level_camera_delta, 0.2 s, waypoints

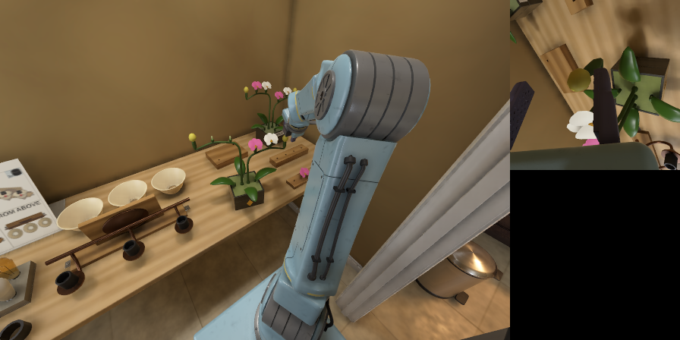R 141 394 629, 3 86 50, 32 47 -82, 61. Camera 695, 0 66 75, 100 0 0

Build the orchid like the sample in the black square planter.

R546520524500496500500
